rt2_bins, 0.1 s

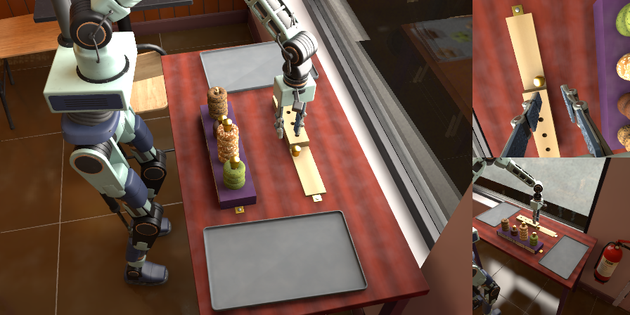R 553 -158 108, -2 0 -100, -97 -24 2, 40. Base. Camera 383 -1104 1113, 1 64 -76, 100 -3 -1

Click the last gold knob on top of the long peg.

0 132 127 121 128 128 128 180 128 128 128
